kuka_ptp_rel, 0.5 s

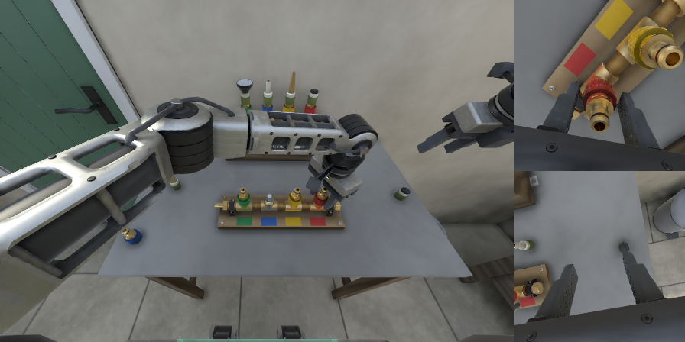R joints 76 86 -67 111 -96 80 25, 427 -415 223, 34 0 -94, 0 -100 0, 54. L joints 82 -19 -98 62 -95 82 -160, 381 -175 84, 1 0 -100, 88 47 0, 46. Torso joints 475. Base. Head 0 49. Camera 118 0 495, 66 0 -75, 0 -100 0

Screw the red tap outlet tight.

L: PTP_REL {A1 -0.61, A2 -0.15, A3 0.79, A4 -0.27, A5 -0.84, A6 0.92, A7 60.20}
